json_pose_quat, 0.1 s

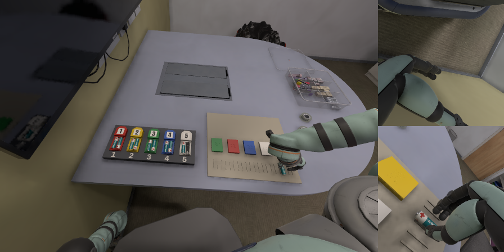R 232 -463 786, -2 -4 -100, -36 -93 4, 19, tips 13 24 104, 18 55 105, 3 55 105. L 109 304 469, -79 60 -5, 8 19 98, 81, tips 13 10 103, 18 -89 104, 3 -90 105. Base. Head -17 46. Camera 150 -25 1326, 54 -21 -81, -29 -96 5
{"right": {"position": [0.232, -0.463, 0.786], "rotation": [0.021, 0.983, -0.181, -0.004], "gripper": 0.019, "thumb": [0.013, 0.024, 0.104], "index": [0.018, 0.055, 0.105], "middle": [0.003, 0.055, 0.105]}, "left": {"position": [0.109, 0.304, 0.469], "rotation": [0.367, 0.255, -0.678, -0.584], "gripper": 0.081, "thumb": [0.013, 0.010, 0.103], "index": [0.018, -0.089, 0.104], "middle": [0.003, -0.090, 0.105]}, "base": [0.000, 0.000, 0.000], "head": [-0.300, 0.799]}

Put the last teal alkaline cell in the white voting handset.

{"right": {"position": [0.232, -0.463, 0.783], "rotation": [0.023, 0.983, -0.181, -0.005], "gripper": 0.020, "thumb": [0.013, 0.023, 0.104], "index": [0.018, 0.056, 0.106]}}
